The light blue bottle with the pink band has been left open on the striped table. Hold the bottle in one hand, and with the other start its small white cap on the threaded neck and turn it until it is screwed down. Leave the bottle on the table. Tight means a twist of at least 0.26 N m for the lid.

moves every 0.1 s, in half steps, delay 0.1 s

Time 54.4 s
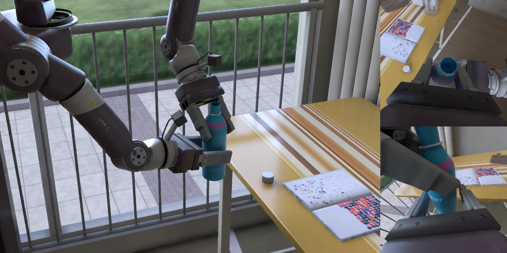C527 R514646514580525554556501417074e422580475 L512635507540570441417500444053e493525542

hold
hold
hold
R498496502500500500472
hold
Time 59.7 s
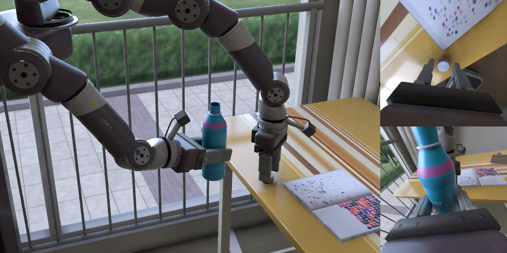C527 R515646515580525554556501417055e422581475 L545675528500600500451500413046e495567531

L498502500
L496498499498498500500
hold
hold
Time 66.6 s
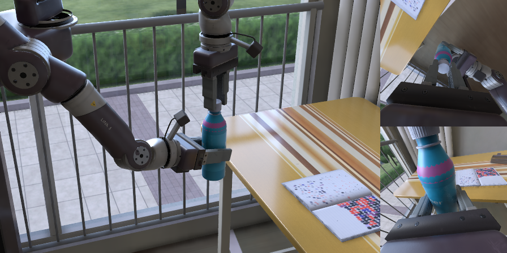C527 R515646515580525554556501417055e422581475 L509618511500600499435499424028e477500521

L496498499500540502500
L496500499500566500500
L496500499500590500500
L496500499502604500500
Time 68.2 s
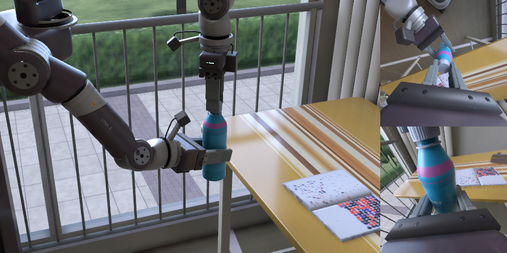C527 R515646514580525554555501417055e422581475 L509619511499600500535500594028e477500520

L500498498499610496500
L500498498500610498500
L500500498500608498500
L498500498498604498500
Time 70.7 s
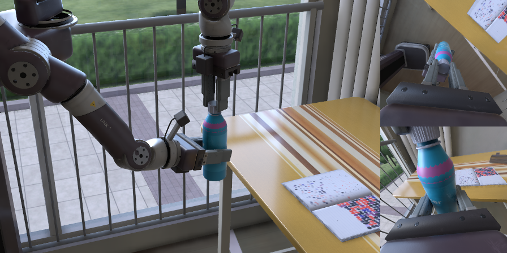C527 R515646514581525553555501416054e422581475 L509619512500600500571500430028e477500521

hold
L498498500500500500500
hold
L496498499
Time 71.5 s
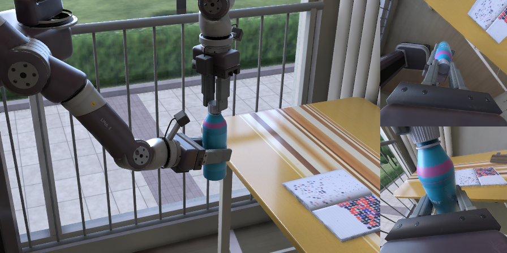C527 R515646515581525554555501416054e422581475 L509619512500600501571501430028e477500520

hold
L496498499500502500530
hold
hold
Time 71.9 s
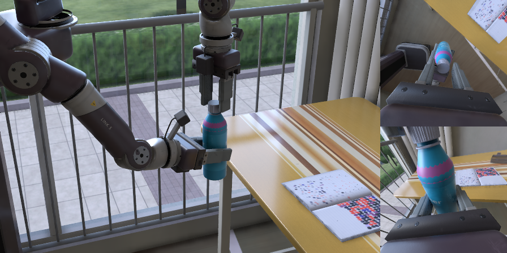C527 R515646515580525554555501417054e422581475 L509619512499600501571501430056e477500520

hold
hold
L498498500503500495500
L498500500509500486500
L498498500517500481500
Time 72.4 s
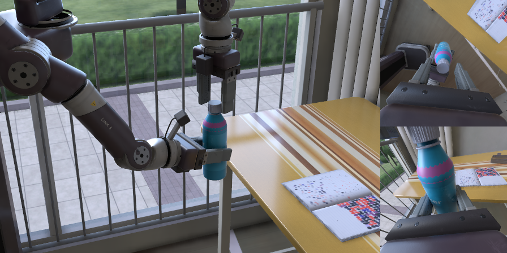C527 R515646515580525554556501417054e422581475 L510619512501600501571500429058e477500520

L500496500521500478500
L500496502524500475500
L502496500526500475500
L502494500526500475500
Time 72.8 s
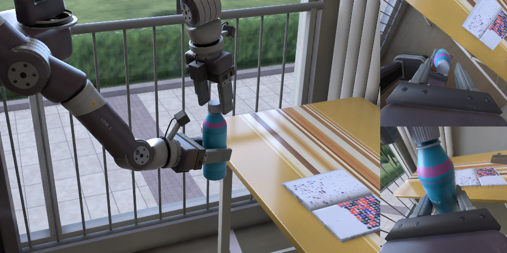C527 R515646515580525554556501417054e422581475 L510619512516597516571500429058e473500514

L502494502527500473500
L502494502525500473500
L502492502524500475500
L500492502522500476500
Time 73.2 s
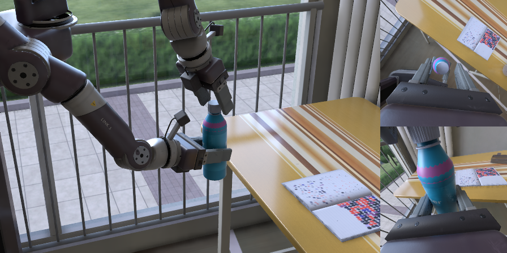C527 R515646515580525554556501417054e422581475 L511619513534588533570500429058e469503506

L500494500519500480500
L498494500511500488500
L498496502505500495500
hold
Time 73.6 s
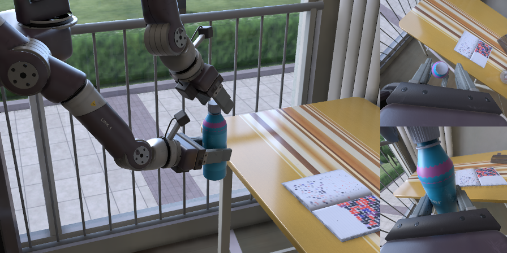C527 R515646515580525554556501417054e422581475 L511618513545578544570500428058e467507500

hold
hold
L495500503
L496500507
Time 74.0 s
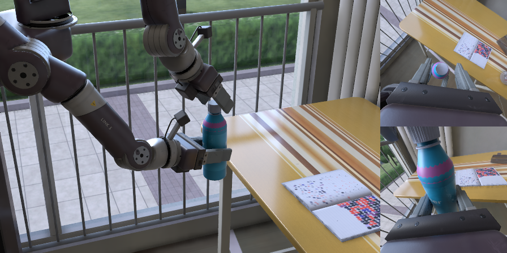C527 R515646515580525554556501417054e422581475 L511618513546577545570500428058e467507500

hold
hold
hold
L496498499500498500460
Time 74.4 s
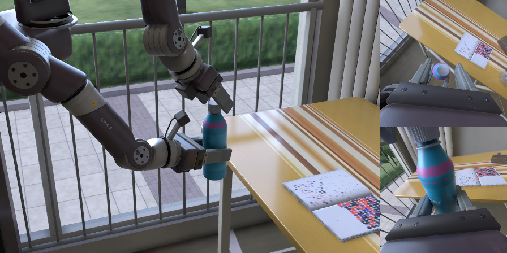C527 R515646515580525554556501417054e422581475 L511618514546577544570500428058e468507500

L496498499500498500460
L498498500500500500463
hold
hold
hold
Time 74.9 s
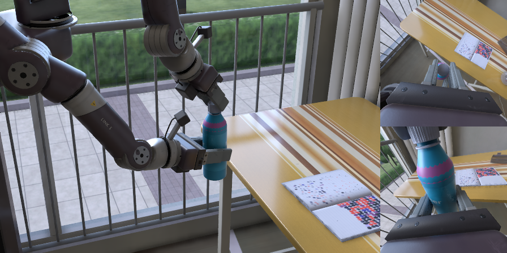C527 R515646515580525554555501417054e422581475 L511618514545577545570500429028e468507500

L496498499500504500500
L496498499500508500500
hold
L498498500500504500500
hold
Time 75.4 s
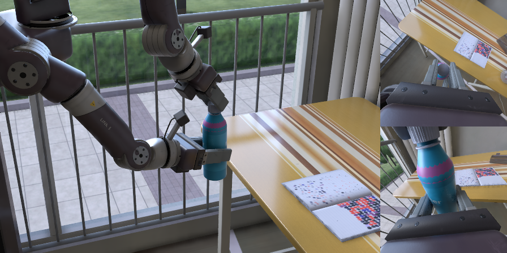C527 R515646515581525553555501416054e422581476 L511618514547577544569500427028e467507500

hold
R498496502500498500532
hold
R496498499
R496498499500498500500
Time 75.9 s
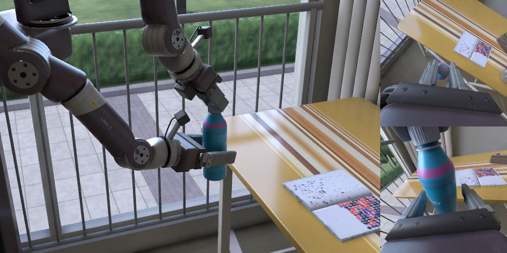C527 R515646515581525553555501416086e422581476 L511618514547577543568500426028e467507500

hold
hold
hold
R482492488497500505500 L516498512500508500500
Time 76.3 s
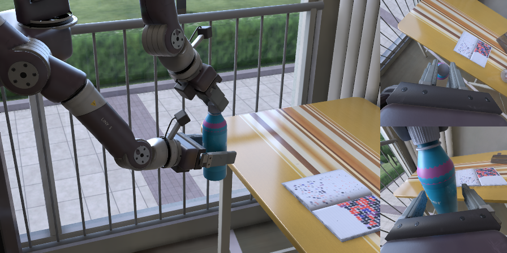C527 R515646515580525554556501417086e422581475 L511618514547577543568500426028e467507500

R466488478494500509500 L536498522500516500500
R453484471491500512500 L558498536500522498500
R448482468489500514500 L572500545500528498500
R450482468491500514500 L583500550500534498500
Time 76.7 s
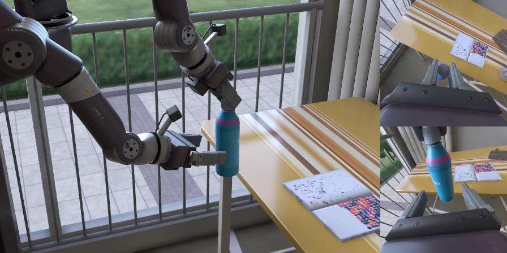C527 R508644510578533552555501417086e422571474 L521619519552577537558500419028e471507506

R457486474491500512500 L587498550500536498500
R466490480493500511500 L587500552500536498500
R475492484494500507500 L587500552500536500500
R486494491497500503500 L589498553500536500500
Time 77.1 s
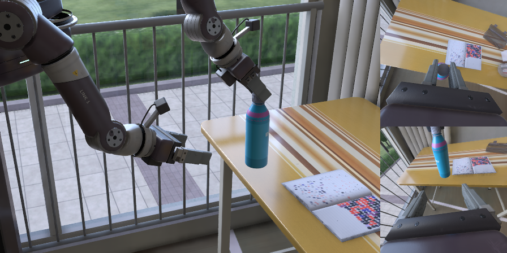C527 R500641505575543550555500416086e420558472 L540620530559577522535500406028e478510521

L583498550500534498500
L561500538500526498500
L537504527500516498500
L529504519500512498500
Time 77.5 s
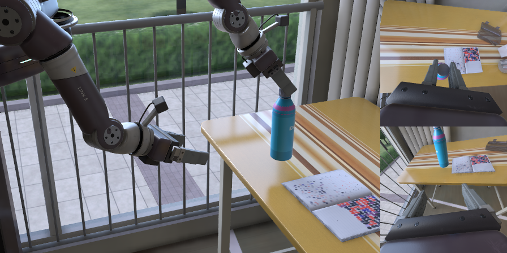C527 R499641504575544549555500416086e420556471 L556621539562578509515500401028e483515534

L529504517500512498500e483544521
L527506516500512500500
L523518517500510500500
L521530515500510498500
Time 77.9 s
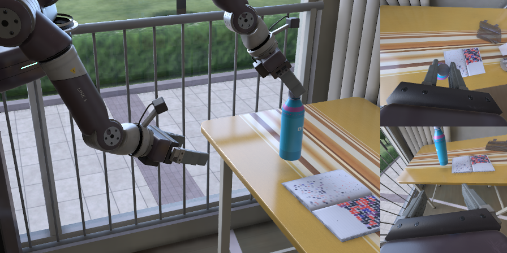C527 R499640504575544549555500416086e420557471 L562623542563578504506500400028e480524538

L512540509500508498500
L503532503
L500520500e505522503
hold
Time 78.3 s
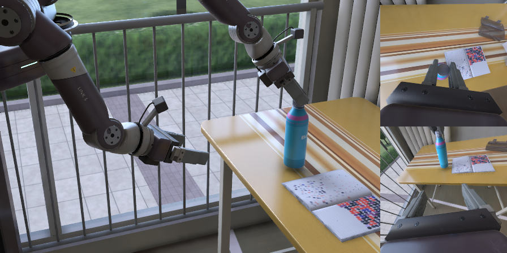C527 R499641504575544549555500416086e420556471 L565631544563577501502500400028e475541540

hold
hold
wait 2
L498500500
L496504499
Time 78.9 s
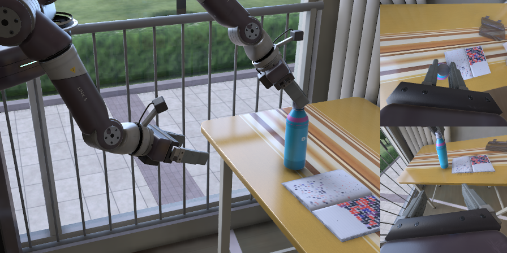C527 R499641504575544549555500416086e420556471 L565631544563577501502500400028e475541540

L496506499
L498506500
L498506500
L496506499
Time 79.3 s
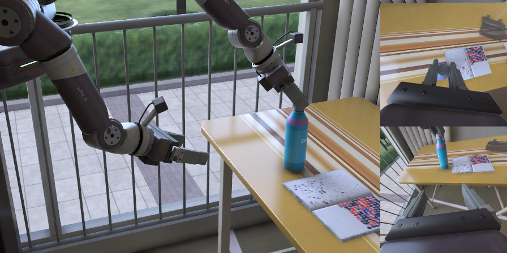C527 R499641504575544549555500416086e420556471 L565633544563577501502500400028e476543540

L498496500
L496498499
hold
hold
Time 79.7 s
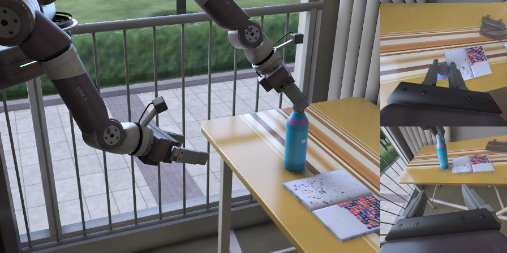C527 R499641504575544550555500416086e420557471 L565633544564577501502500400028e476543540

hold
hold
L498498500500500500528
hold
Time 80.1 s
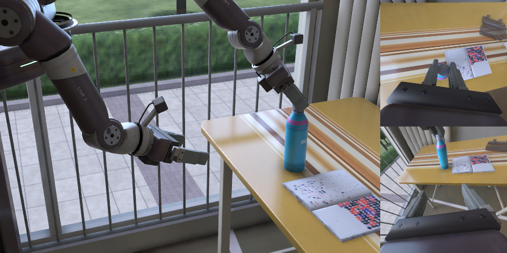C527 R499641504575544550555500416086e420556471 L565633544564577501502500400028e476543540

hold
L496496501
hold
hold
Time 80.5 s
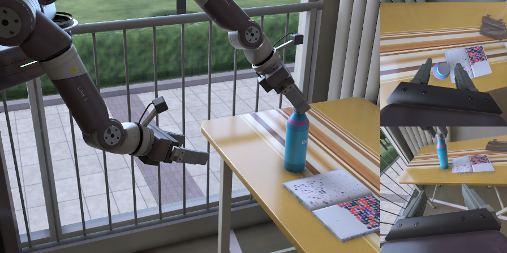C527 R499641504575544550555500416086e420556471 L565634544563577501502500400056e476543540

L498496500
hold
hold
hold
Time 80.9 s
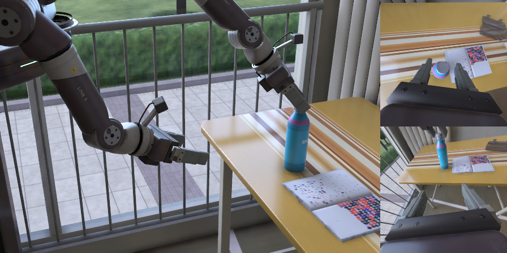C527 R499641504575544550555500416086e420556471 L565633544563577501502500400056e476543540

hold
hold
hold
L484482498
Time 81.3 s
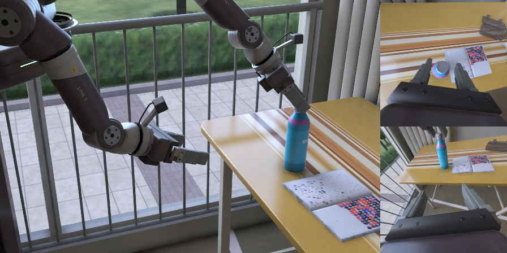C527 R499641504575544550555500416086e420556471 L565633544563577501502500400056e476543540

L467464499
L451450497
L443446497
L443450499
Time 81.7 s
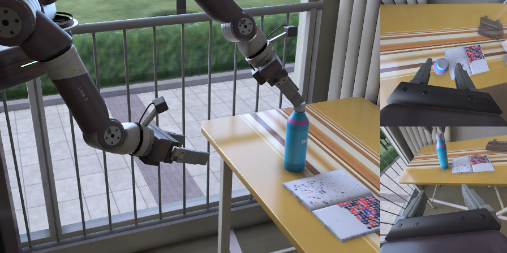C527 R499641504575544550555500417086e420556471 L560627544564577501502500400056e470537540

L449458499
L461468499
L471476500
L484486500e491484502
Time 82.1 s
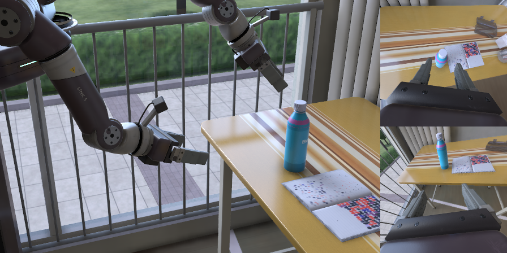C527 R499641504575544550555500417086e420557471 L550618543564577501502500400056e460529539

hold
hold
hold
L496498499
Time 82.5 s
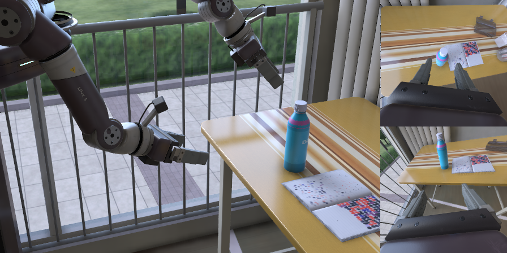C527 R499641504575544550555500417086e420557471 L548617543564577501502500400056e459526539

hold
hold
hold
hold
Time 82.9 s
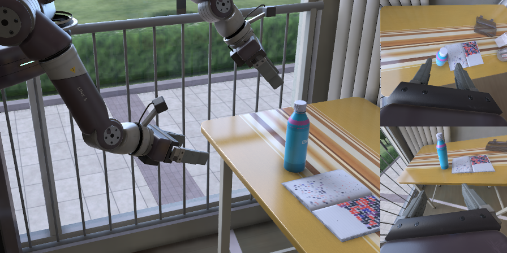C527 R499641504575544550555500416086e420556471 L548617543563577501502500400056e459526539

hold
hold
hold
hold
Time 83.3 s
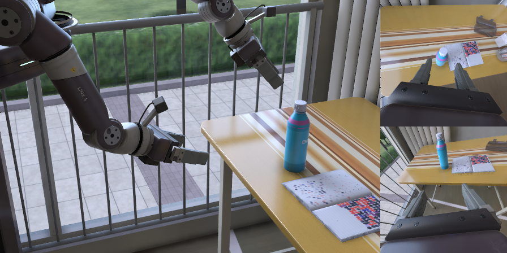C527 R499641504575544550555500416086e420556471 L548617543563577501502500400056e459526539

hold
hold
hold
hold
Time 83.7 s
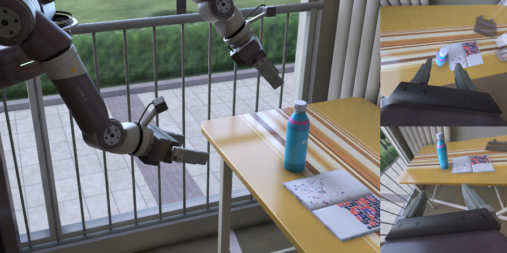C527 R499641504575544550555500416086e420556471 L548617543563577501502500400056e459526539

hold
hold
hold
hold
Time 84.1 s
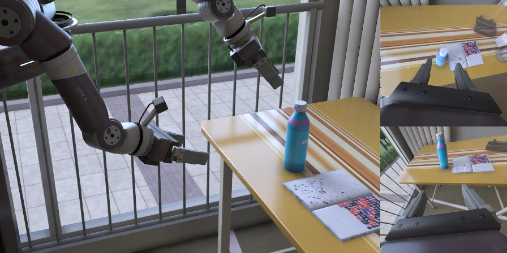C527 R499641504575544550555500416086e420556471 L548617543563577501502500400056e459526539

done
